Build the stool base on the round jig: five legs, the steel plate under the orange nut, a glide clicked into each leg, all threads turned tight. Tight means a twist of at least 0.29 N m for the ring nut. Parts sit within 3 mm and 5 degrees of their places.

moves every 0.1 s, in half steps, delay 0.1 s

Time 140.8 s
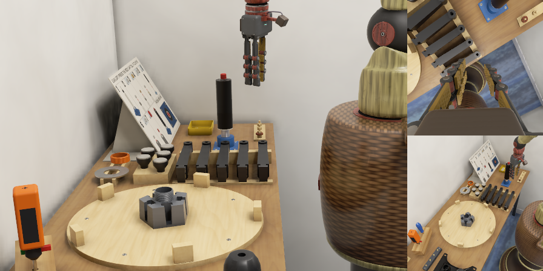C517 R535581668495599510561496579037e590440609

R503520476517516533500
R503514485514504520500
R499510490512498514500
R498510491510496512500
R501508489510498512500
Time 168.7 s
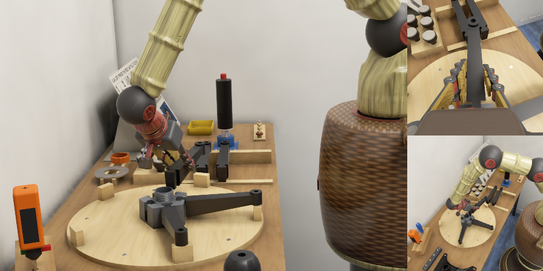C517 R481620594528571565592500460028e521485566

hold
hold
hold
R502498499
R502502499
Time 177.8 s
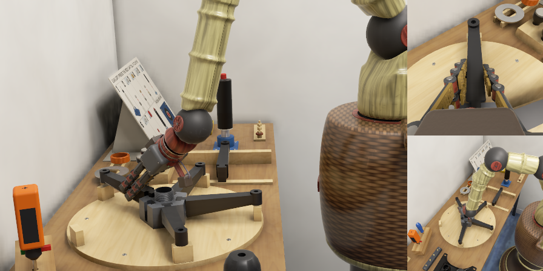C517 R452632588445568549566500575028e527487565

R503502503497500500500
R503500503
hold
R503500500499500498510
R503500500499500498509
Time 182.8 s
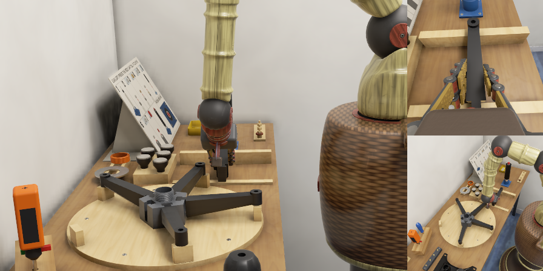C517 R508634647507568573599500490028e526485595

R499418498500498500500
R494402490500492500500
R475410461502472499500
R453432432503450500500
R442454413503438500500
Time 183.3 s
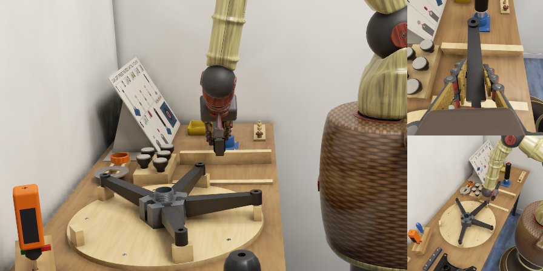C517 R504614641496568573600500505028e537469592

R437466407500432500500
R436472405499430498500
R436472405499430498500
R437472404498430501500
R439472403498428501500
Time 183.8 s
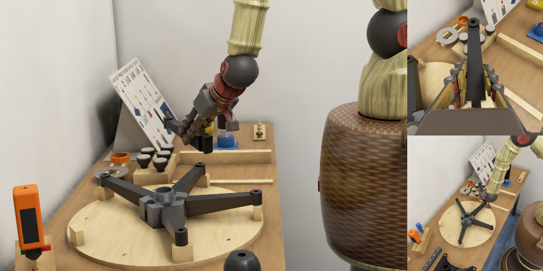C517 R486606616454568557578499563028e550461582

R439472403499428498500
R439472403499428498500
R437472401498428501500
R440472404498430501500
R446472415497438500500
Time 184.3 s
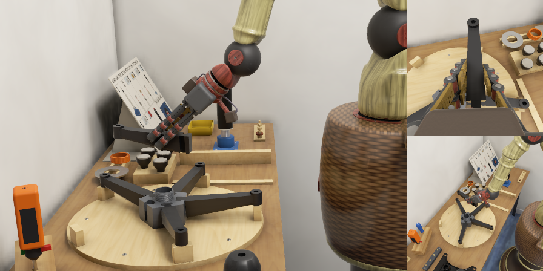C517 R467599587427568513517499599028e560457584

R456476427497446500500
R459480433498450501500
R459488433500450500500
R459498433500448500500
R464520439498452501500
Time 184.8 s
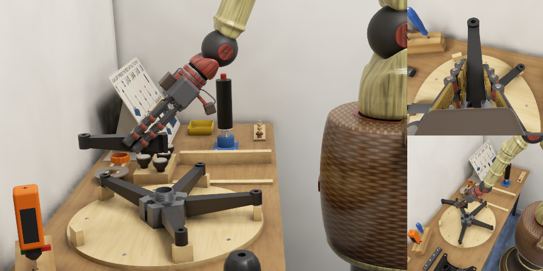C517 R456595569429568482474499597028e559458586

R471552451497462500500
R482578466497474500500
R491590484498486501500
R499582496
R503560503
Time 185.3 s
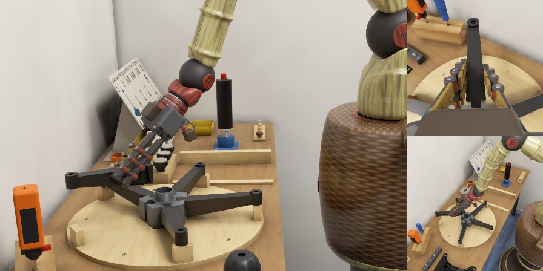C517 R449613559436568463450500587028e540469587

R504536505500500500500
R504514505
hold
R501496502
hold
hold
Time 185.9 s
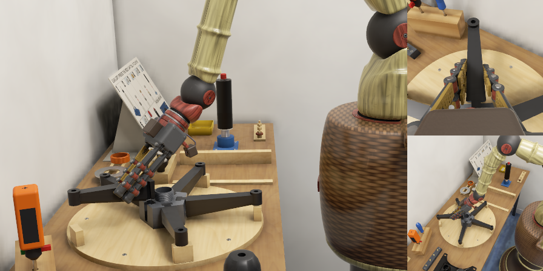C517 R449620559436568463450500586028e535477587

R503500500
R503506500
R503512500
R501516502
R503522500
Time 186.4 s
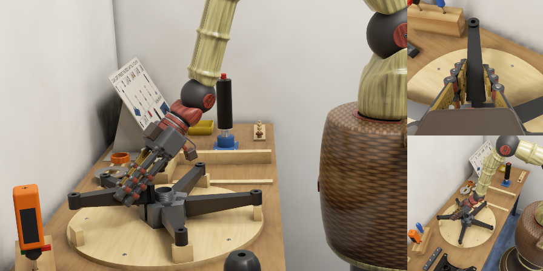C517 R449622559436568463450500587028e534478586

R503528500
R504532502
R504532502
R504528502
R503520500
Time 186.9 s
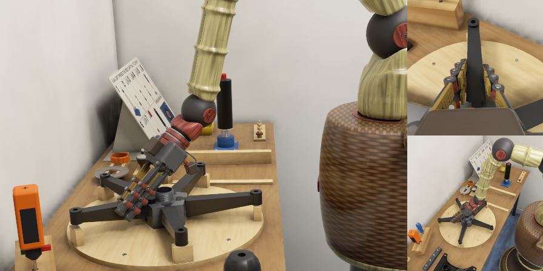C517 R449632559436568463450500587028e528487586

hold
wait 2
R503500503500500500510
R503500503500500500509
hold
hold
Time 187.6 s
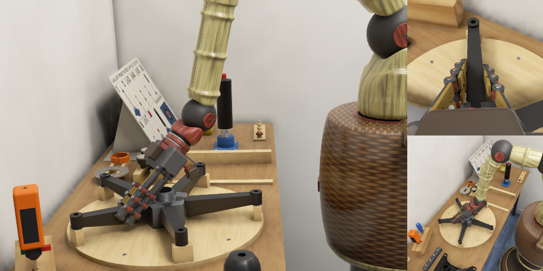C517 R449633559436568463450500587028e528488586

hold
hold
hold
hold
R503484500
R503462500
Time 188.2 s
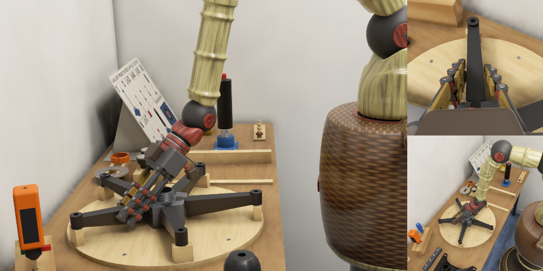C517 R449634559436568463450500587037e528488586

R501456502
R501472502
hold
hold
R500496500
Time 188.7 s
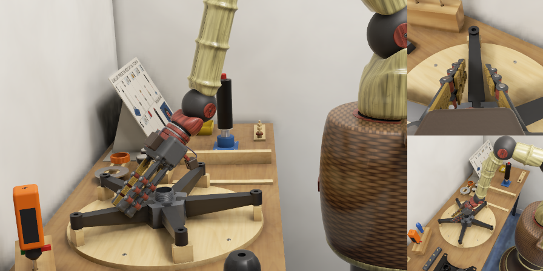C517 R449628559436568463450500587037e531483586

hold
R503494500500500500540
R502470506500502500540
R499428514500506503540
R491418545503520500540
